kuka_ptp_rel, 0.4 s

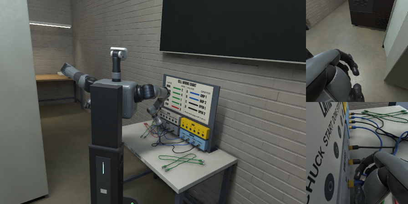R joints 76 35 -112 54 -96 83 29, 567 -301 46, 42 -45 -79, -87 -44 -22, 0, tips 14 34 108, 25 58 110, 6 43 69, -13 41 61. L joints 101 92 -124 110 -88 90 40, 374 416 224, 23 44 -87, 97 -4 24, 8, tips 17 -29 107, 25 -64 108, 6 -43 74, -13 -40 67. Torso joints 745. Base. Camera -1197 -506 807, 94 18 -27, 20 -98 6

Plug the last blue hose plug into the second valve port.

R: PTP_REL {A1 -0.16, A2 -0.19, A3 0.02, A4 -0.47, A5 0.05, A6 -0.07, A7 -0.28}
R: GRIP(9.2)
R: SET_thumb({thumb_x 0.7, thumb_y -1.6, thumb_z -1.0})
R: SET_index({index_x -0.3, index_y 1.5, index_z -1.4})
R: SET_middle({middle_x 0.0, middle_y -2.0, middle_z 4.6})
R: SET_ring({ring_x 0.4, ring_y 0.0, ring_z 5.0})
L: PTP_REL {A1 -0.04, A2 -0.33, A3 0.06, A4 -0.21, A5 0.16, A6 0.03, A7 0.06}
L: GRIP(8.1)
